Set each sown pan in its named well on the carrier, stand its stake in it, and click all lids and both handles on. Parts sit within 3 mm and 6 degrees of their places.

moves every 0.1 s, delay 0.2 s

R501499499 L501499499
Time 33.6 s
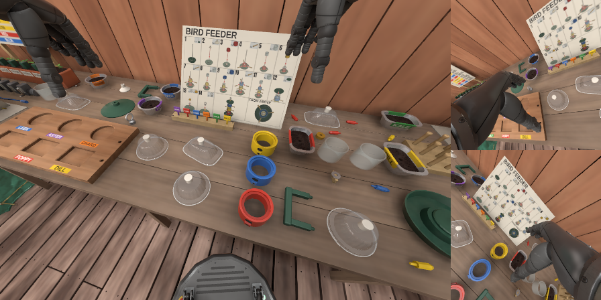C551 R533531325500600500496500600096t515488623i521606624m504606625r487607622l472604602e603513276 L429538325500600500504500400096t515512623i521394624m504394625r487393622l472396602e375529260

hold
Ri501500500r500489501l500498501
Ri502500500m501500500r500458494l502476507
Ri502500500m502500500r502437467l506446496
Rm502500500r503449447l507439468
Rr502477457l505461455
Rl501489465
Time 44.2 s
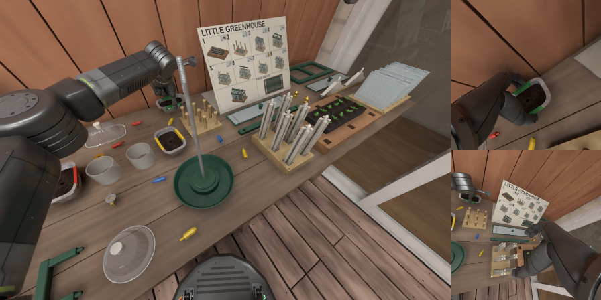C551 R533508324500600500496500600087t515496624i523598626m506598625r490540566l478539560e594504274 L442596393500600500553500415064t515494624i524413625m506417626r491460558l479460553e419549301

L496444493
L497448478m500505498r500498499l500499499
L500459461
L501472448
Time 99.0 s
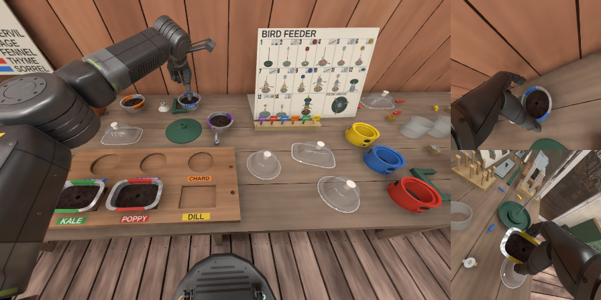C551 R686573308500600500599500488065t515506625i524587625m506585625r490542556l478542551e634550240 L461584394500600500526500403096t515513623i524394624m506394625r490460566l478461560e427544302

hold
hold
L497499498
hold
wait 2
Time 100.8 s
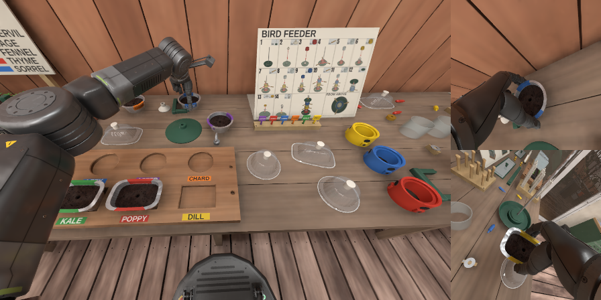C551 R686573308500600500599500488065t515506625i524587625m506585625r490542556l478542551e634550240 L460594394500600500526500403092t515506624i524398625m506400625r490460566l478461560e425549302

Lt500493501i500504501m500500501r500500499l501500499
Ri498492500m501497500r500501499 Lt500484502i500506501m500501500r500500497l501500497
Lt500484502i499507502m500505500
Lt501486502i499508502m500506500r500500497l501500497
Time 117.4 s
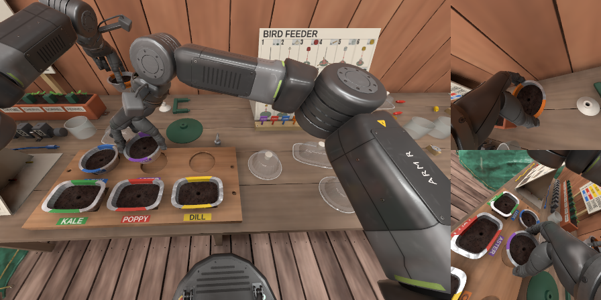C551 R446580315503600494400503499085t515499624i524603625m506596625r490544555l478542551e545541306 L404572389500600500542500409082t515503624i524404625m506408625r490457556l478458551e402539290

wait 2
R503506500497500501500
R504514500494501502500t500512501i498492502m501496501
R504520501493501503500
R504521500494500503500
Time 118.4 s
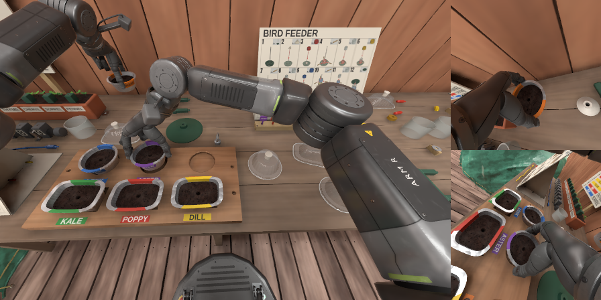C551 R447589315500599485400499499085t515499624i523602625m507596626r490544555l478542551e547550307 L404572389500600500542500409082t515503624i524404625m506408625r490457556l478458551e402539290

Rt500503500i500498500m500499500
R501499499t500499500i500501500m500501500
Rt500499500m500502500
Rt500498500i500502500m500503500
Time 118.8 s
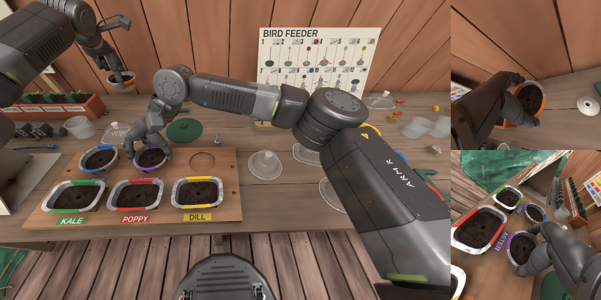C551 R447591315500599486400499499085t515499624i523602625m507595626r490544555l478542551e547552308 L404572389500600500543500409082t515503624i524404625m506408625r490457556l478458551e402539290

Rt500498500m500503500
Rt500494500m500507500r500499501l500499501
Rt501491499i500501500m500508500r500499502l500500503
Rr500498506l500499504
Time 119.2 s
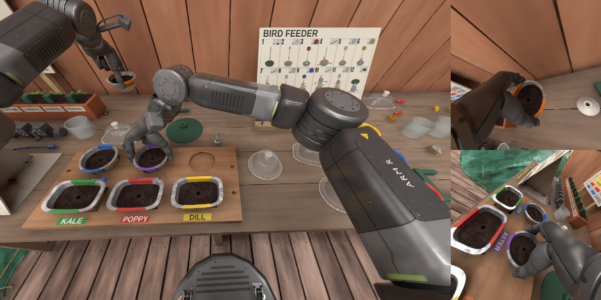C551 R447591315500599486400499499093t514494624i523605625m507599626r490543555l478542551e547552308 L404572389500600500543500409082t515503624i524404625m506408625r490457556l478458551e402539290

Rt501497499i500502499r500499504l501498506
Rt500501500r500498506
Rr500499505l500500502
Rl500500502
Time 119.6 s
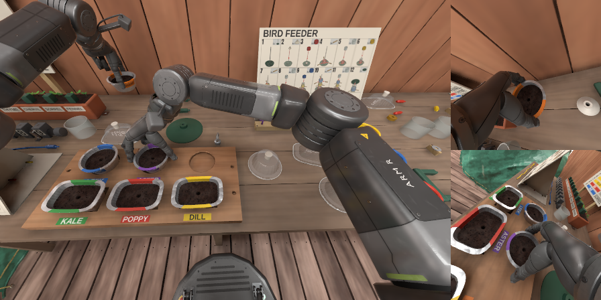C551 R447591315500599486400499499096t515487623i523605624m507606626r490541560l478541555e547552308 L404572389500600500542500409082t515503624i524404625m506408625r490457556l478458551e402539290

hold
Ri500499500m500500499r500500501l501499502
hold
hold
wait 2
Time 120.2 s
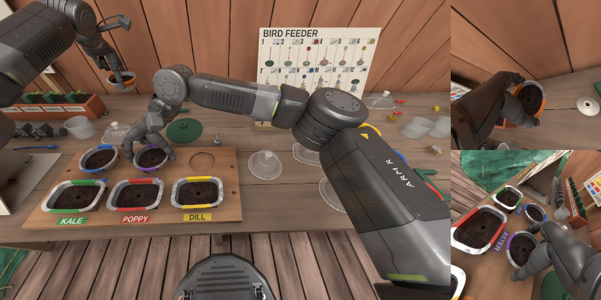C551 R447591315500599486400499499096t515488623i523605624m507606625r490540566l479539560e547552308 L404572389500600500542500409082t515503624i524404625m506408625r490457556l478458551e402539290

hold
hold
Lt502488501i499510501
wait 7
Lt500487501
hold
hold
hold
hold
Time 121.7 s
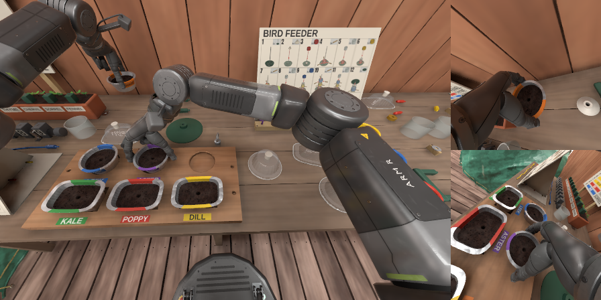C551 R447591315500599486400499499096t515488623i523605624m507606625r490540566l479539560e547552308 L404572389500600500542500409082t515503624i524404625m506408625r490457556l478458551e402539290

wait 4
R501497499
R501490499
R501482499
R501474499e497485498
R501471499t500508502i500493502m500496501
R501472499t500514502i500487502m500491501
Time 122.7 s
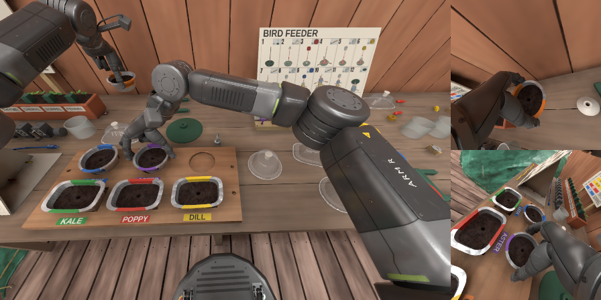C551 R447588315499599486400499499096t515488623i523605624m507606625r490540566l479539560e547550307 L404572389500600500542500409082t515503624i524404625m506408625r490457556l478458551e402539290

R501479498t500516501i500484501m500488500
R501488499t500512500i500488500m500489500
Rt500510500i500490500m500489500
Rt500512500i500488500m500488500
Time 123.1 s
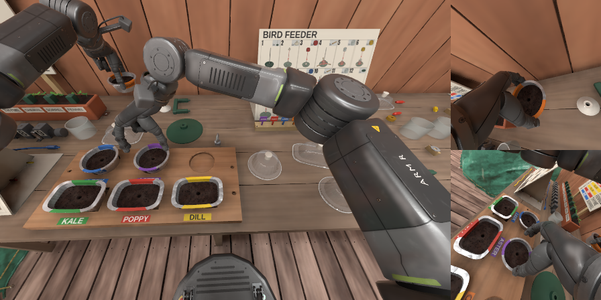C551 R447579316499599486400499499080t515501625i523593626m507598626r490540566l479539560e546545307 L404572390500600500543500409082t515503624i524404625m506408625r490457556l478458551e402540291

Rt500513500i500489500m500488500
Rt500511500i500489500m500488500
Rt500509500i500488500m500488500
Rt500509500i500489500m500487500
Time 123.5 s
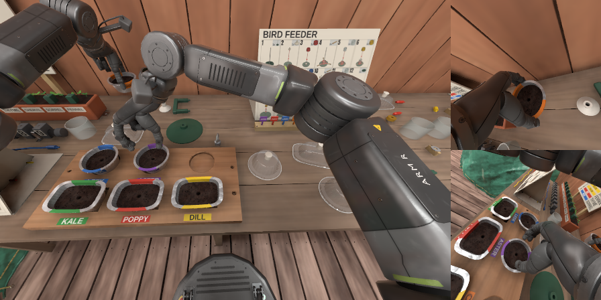C551 R447578316500599486400499499051t515515625i523578626m507583626r490540566l479539560e546545307 L404572390500600500542500409082t515503624i524404625m506408625r490457556l478458551e402540290

Rt500508500i500494500m500489500 B497492500
Rt500504500i500497500m500494500 B491479500
Rt500501499i500498499m500498499 B485464500
Rt500501500i500499500m500499500 B482455499
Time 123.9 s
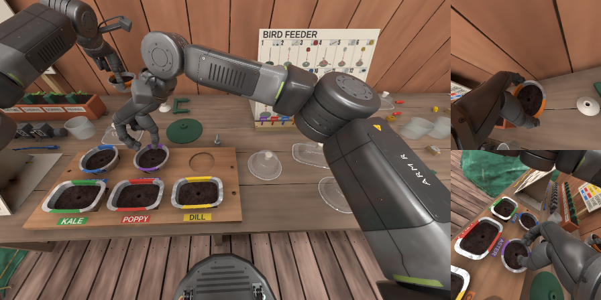C551 R448578315500599485400500499026t515526625i523566626m507568626r490540566l479539560e547545307 L404573389500600500542500409082t515503624i524404625m506408625r490457556l478458551e403540290

Rt500501500 B481453499
B484459499
R496501500 B489472499
B495488500
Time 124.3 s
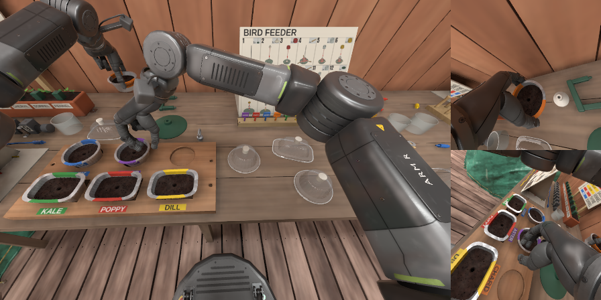C551 R448578316499599486400499499022t515528625i523565626m507565626r490540566l479539560e547545307 L404571390499600500542500409082t515503624i524404625m506408625r490457556l478458551e403540290

hold
hold
hold
hold
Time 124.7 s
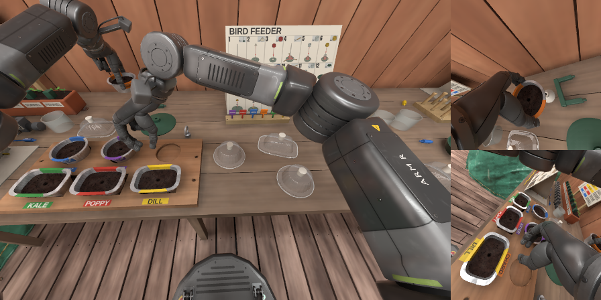C551 R447578316500599485400499499021t515528625i523565626m507565626r490540566l479539560e545545307 L403573390500600500543500410082t515503624i524404625m506408625r490457556l478458551e401540291

hold
hold
hold
hold
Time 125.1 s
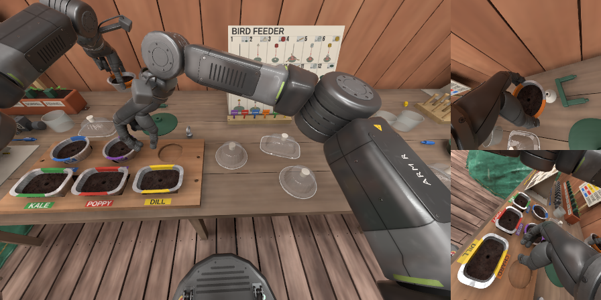C551 R447578315499599486400499499021t515528625i523565626m507565626r490540566l479539560e546545307 L404572390500600500542500409082t515503624i524404625m506408625r490457556l478458551e401540290

hold
hold
R511499504500505500500 L510498487500504500500
R521499511501510499500 L520498475500509500500
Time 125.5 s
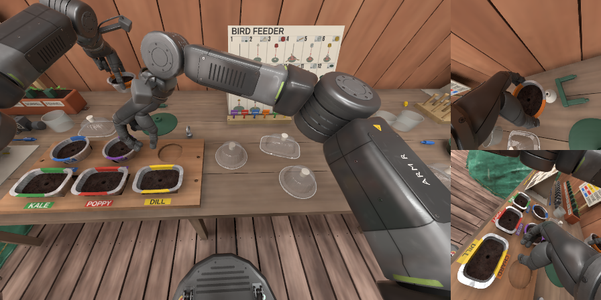C551 R447578315500599486400499499021t515528625i523565626m507565626r490540566l479539560e546545307 L404572390500600500543500409082t515503624i524404625m506408625r490457556l478458551e402540290

R533499518501515499500 L530498462499515499500
R539498521502518499500 L537498455499518499500
R543499525502520499500e541491497 L540498451499520498500e471503474
R543499525502521498500e539489494 L541499450499520498500
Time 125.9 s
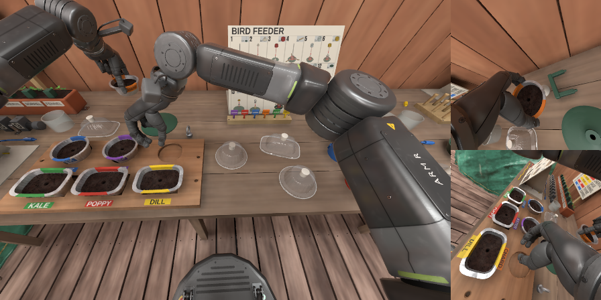C551 R454578319499599486401500510021t515528625i523565626m507565626r490540566l479539560e553544307 L410572382500600500533500406082t515503624i524404625m506408625r490457556l478458551e394540285

R543499525501521498500e536491493 L541498450498520498500
R543499524501521498500e534493492 L541499449498520498500
R544499525501520498500e532493491 L541499450498521498500
R544499525502520498500e530493490 L541499450498521499500
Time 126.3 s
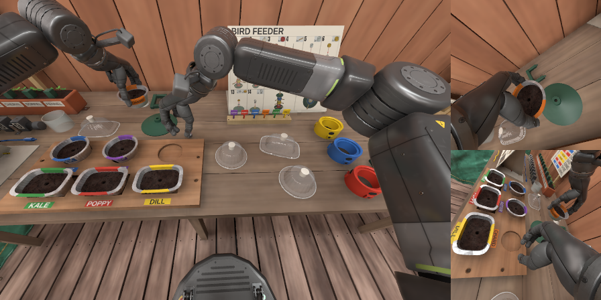C551 R470578329497599489407501537021t515528625i523565626m507565626r490540566l479539560e569540305 L425572364501600499508499400082t515503624i524404625m506408625r490457556l478458551e383541276

R543499525502521498500e529494489 L541499450498520499500
R543499524502521498500e525493489 L540499450498520498500
R543499525501521498500 L540504451498520498500
R544499525502520498500 L537510455498519498500
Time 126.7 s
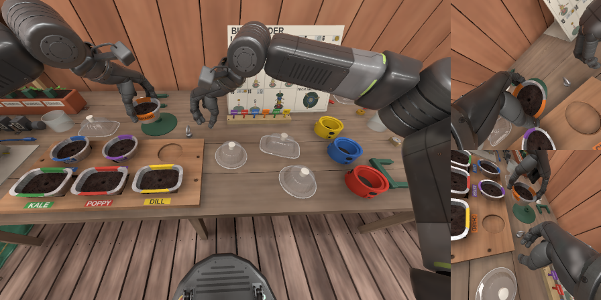C551 R486578339497600492421502561021t515528625i523565626m507565626r490540566l479539560e581537301 L440572344501600496481497402082t515503624i524404625m506408625r490457556l478458551e378542270

R544499525502521498500 L528516466499514499500
R543500525502521498500 L517519479499508499500
R542499525501521499500e513496492 L508513490
R542499525502520499500 L503506496
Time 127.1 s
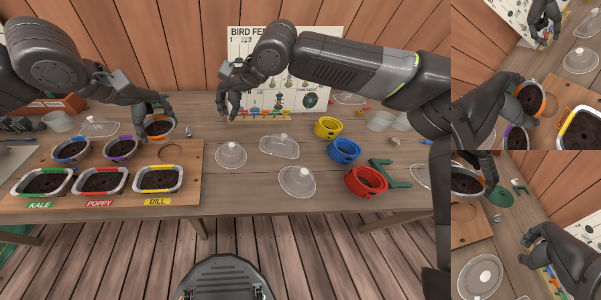C551 R505578351497600495444502583021t515528625i523565626m507565626r490540566l479539560e591536297 L454577327502600495457496410082t515503624i524404625m506408625r490457556l478458551e376545268

R543498525502520498500
R543500524502521498500 L501499499
R542500524501521498500
R539502522501519498500e504498497
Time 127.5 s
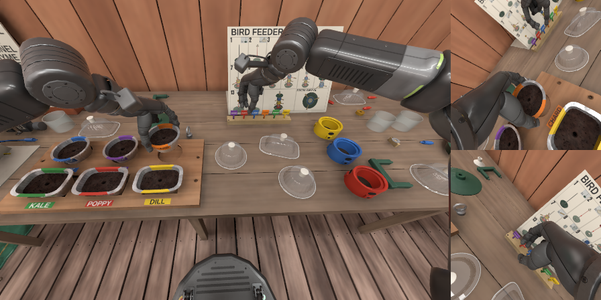C551 R519579360497600497465502594021t515528625i523565626m507565626r490540566l479539560e595535294 L455580326503600494456496410082t515503624i524404625m506408625r490457556l478458551e376546268

R532504518501515498500
R523506513502511499500
R512504507501506499500
hold
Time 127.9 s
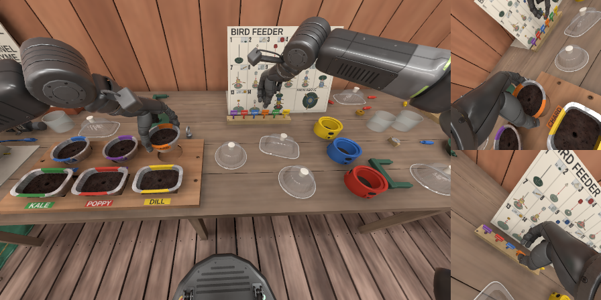C551 R534580369499600499490501600021t515528625i523565626m507565626r490540566l479539560e597535293 L455580326503600494456495410082t515503624i524404625m506408625r490457556l478458551e376546268

hold
R500499498
hold
hold
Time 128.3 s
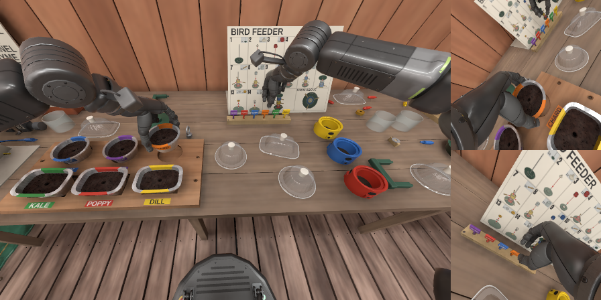C551 R537581371500600500496500600021t515528625i523565626m507565626r490540566l479539560e598536293 L455580326503600494456495410082t515503624i524404625m506408625r490457556l478458551e376546268

hold
hold
hold
R499499499 L500500500
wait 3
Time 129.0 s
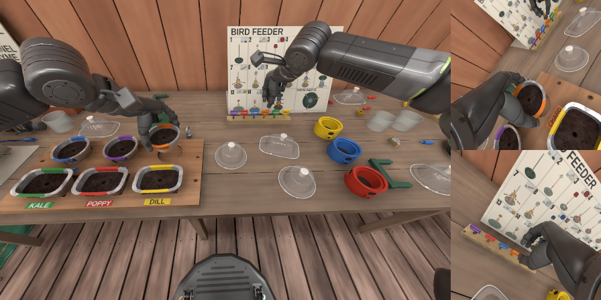C551 R537581371500600500495500600021t515528625i523565626m507565626r490540566l479539560e597536293 L455580326503600494456496410082t515503624i524404625m506408625r490457556l478458551e376546268

L500507498501501500500
L499516497502501500500t500488502i500509502m499502501
L499522497
R500500499 L499521498
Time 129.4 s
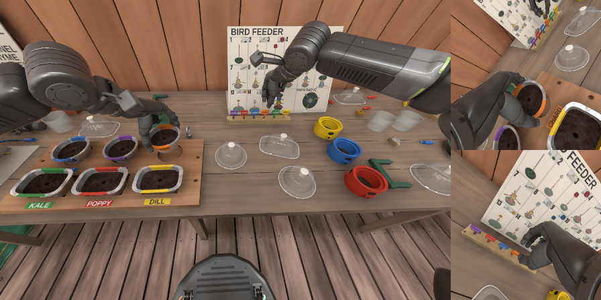C551 R537581371500600500495500600021t515528625i523565626m507565626r490540566l479539560e597536293 L455582326503600494455496411082t515503624i524404625m506408625r490457556l478458551e375547268

R499509498 L500518499501500500500
R498518497501499500500t500503500i500498500m500498500 L500514499
R499524497t500504499i500497499m500497499l500500499 L500508499
R500522498t500502500i500498500m500498500l500500499 Lt501488501m500501499
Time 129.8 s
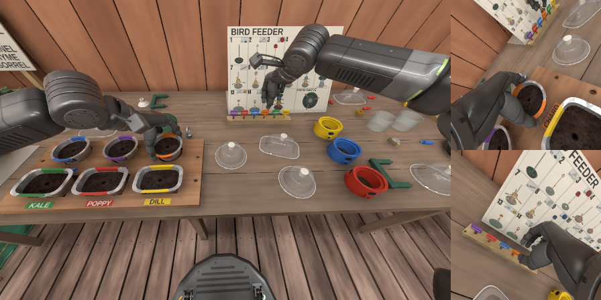C551 R537583371500600500495500600021t515529625i523565626m507565626r490540566l479539560e598536293 L455591326503600496455497411083t515504624i525404625m505408626r490457556l478458551e374551267

R501513499500499500500l501500500
Rl500500501 Li499509501
R500499499
R500499499t500503500i500496500m500496500 Lt501492501i499507501
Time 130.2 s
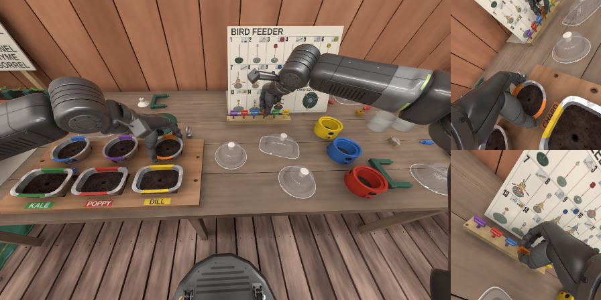C551 R537591370500600500494500600017t515531624i523562626m507563626r490540566l479539560e599540293 L455592326503600496455497411083t515503624i525404625m505408625r490457556l478458551e374552267

Rt500505500i500494500m500494500 Lt500497500i500502500m500501500
Rt500505500i500494500m500494500 Lt500501500i500499500m500499500
Rt500505500i500494500m500494500 Lt500501500i500499500m500498500
Rt500505500i500494500m500494500 Lt500501500i500498500m500497500
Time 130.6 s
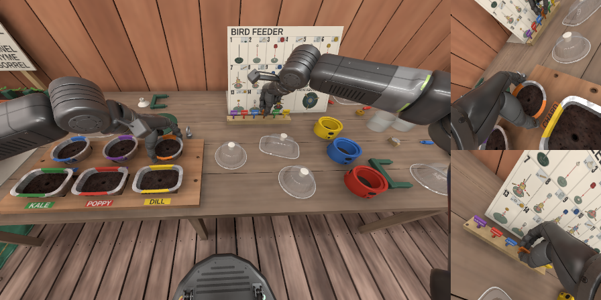C551 R537591370500600500494500600009t515534625i523558626m507558626r490540566l479539560e599540293 L455592326503600496455498411084t514504624i525403625m505408625r490457556l478458551e374552267

Rt500505500i500494500m500495500 Lt500502500i500498500m500497500
Rt500503499i500497499m499498499l500500499 Lt500505500i500495500m500493500r500501501l500501501
Rt501508497i499496498m499497498r500500498l500500498 Lt501507499i499494500m500488500r500500503
Rt501513494i499496497m499495496r500500497l501500497 Lt501504499m501490500r500502506l500501504
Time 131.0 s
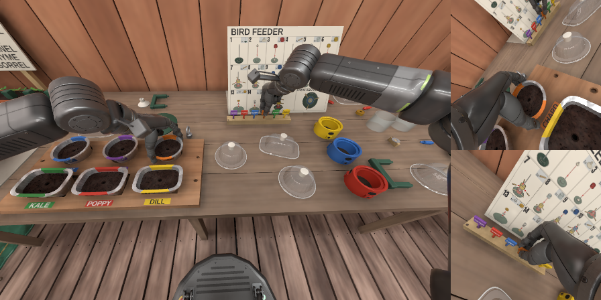C551 R536591370500600500494500600002t515536625i524553627m507553627r490540566l479539560e599540293 L455592326503600496455498411090t514507624i525399625m505405625r490457556l478458551e374552267

Rt502515495i499499499 Lr500501503l500501504
Rt502513496i499497498r500500497l501501497 Lr500503504l501501506
Rr500500497 Lr500502504
Rt501510496i499494497l500500498 Ll501501504
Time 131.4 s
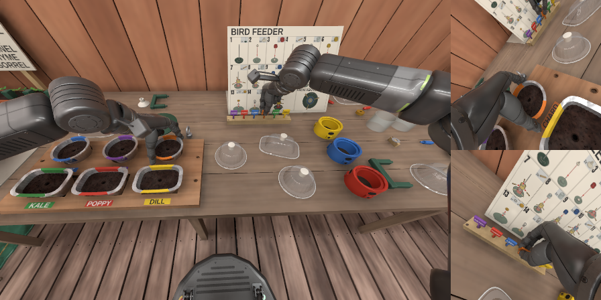C551 R536591370500600500494500600001t515538624i524554626m506554625r490540563l479539557e598540293 L455592326503600496455498411096t515512623i524395625m506394626r490459561l478460556e374552267

Rr500500497l500500498 Li500498499l500500502
Lr500499501l500500501
Rr500501497l500501498 Lr500499501
Li500497499
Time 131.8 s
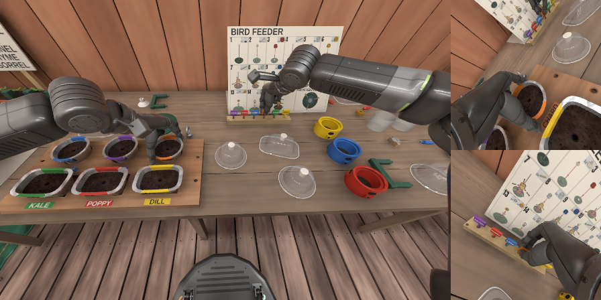C551 R536591370500600500494500600001t515538624i524553625m506554625r491540560l479540554e598540293 L455592326503600496455498411096t515512623i524396625m506394626r490461565l479461559e374552267

hold
Rr499501499l500501498
Li500499500
Li500501500
Rr500501499
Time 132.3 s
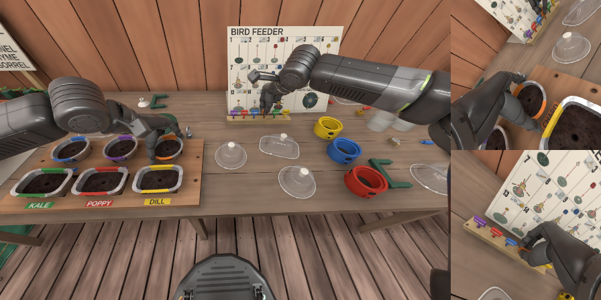C551 R537591370500600500494500600001t515538624i524553625m506554625r490542557l478541551e599540293 L455592326503600496455498411096t515512623i524393624m506394626r490460566l479461559e374552267

hold
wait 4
R500485499 L501486500
R501469498e498485497 L504472501500499500500e504486505
R502452493e500478494 L516463509500497500500e515479518
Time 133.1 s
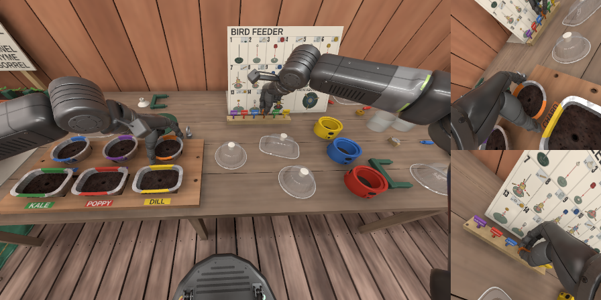C551 R536591370500600500494500600001t515538624i524553625m506554625r490542556l478542551e598540293 L455592326503600496455498411096t515512623i524394624m506394626r490460566l479461559e374552267

R505449485e504477490 L531466517501494500500t500491502i500507502m500503500e528477532
R509459469e516483482 L544478525501492501500t500486502i500513502m500508500
R514474453e528490474 L550489529501490501500t500483501i500515501m500511500
R517487442e534496469 L553496531501489501500t500488500i500511500m500511500
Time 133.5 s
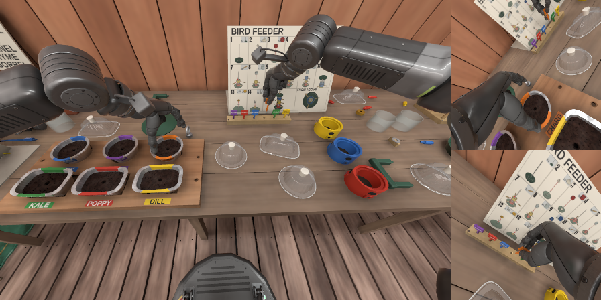C551 R538574367500600501494499600001t515538624i524553625m506554625r490542556l478542551e601532289 L462580330503600497459498409096t515508624i524398625m506395626r490460566l479461559e383543277

R517495439 L554498531501489501500t500489500i500510500m500511500
R516499438 L553499530501490501500t500488500i500511500m500512500
R516499438 L552499531502490501500t500485500i500511500m500512500
R516499438e528508466 L552499531502489501500t500488500i500511500m500512500
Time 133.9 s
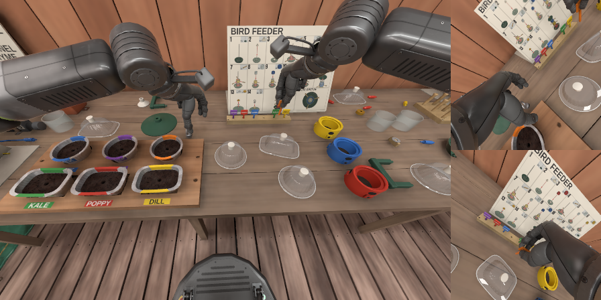C551 R543569348500600501494499600001t515538624i524553625m506554625r490542556l478542551e610531280 L480578341502600497471498404068t515493624i524413626m506408626r490460566l479461559e398539289

R515500442e525507466 L552499531502489500500t500491500i500512500m500512500
R512499451499500500500e518506472 L552499531502489500500t500491500i500512500m500513500
R509500464e513506479 L550500531502489501500t500498500i500507500m500512500
R504499480 L549500531502490501500t500497500i500504500m500506500
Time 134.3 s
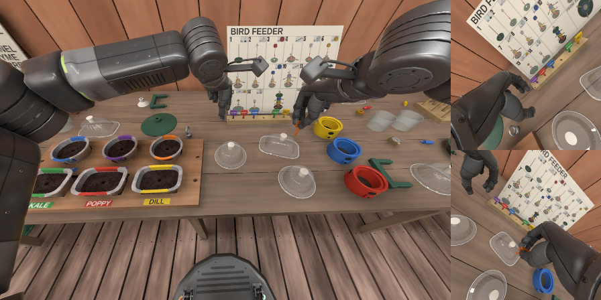C551 R549569325500600501494499600001t515538624i524553625m506554625r490542556l478542551e621534266 L500578353501600498485498401038t515478625i524427626m506423626r490460566l479461559e422537299

L547502529502491500500t500499499i500502499m500501499
L538505524502492500500t500493499i500504499m500502499r500500499l500500499
Ri498493498 L526506517501494500500t499500500i500501500m500501500r499500500l501500500
L513505509t500497500i500501500m500503500
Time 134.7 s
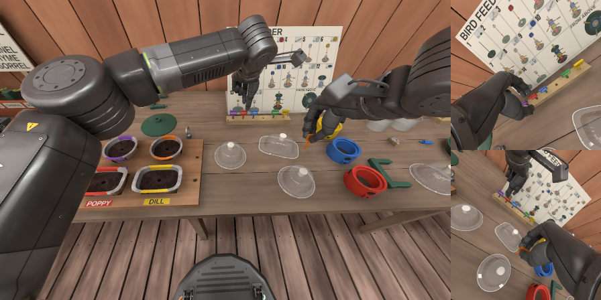C551 R551570316500600501494499600001t515538624i524553625m506554625r490542556l478542551e625536261 L520579365500600499498499400024t515473624i524435626m506434625r490460566l479461559e450538302

Lt500501500i500498500m500501500r500500501l500500501
hold
hold
hold
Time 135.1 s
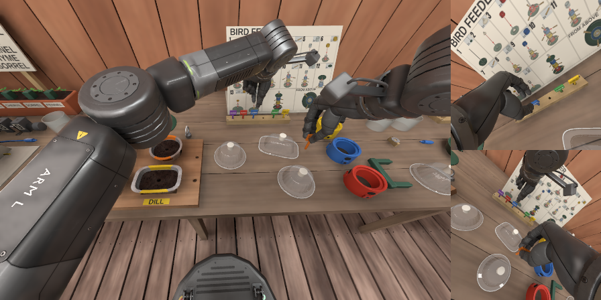C551 R551570316500600500494500600001t515538624i524553626m506554625r490542556l478542551e624535261 L527581370500600500503500400020t515470624i524436625m506436625r490460566l479461560e462540300

hold
hold
R499499498
R498498498 L498498499
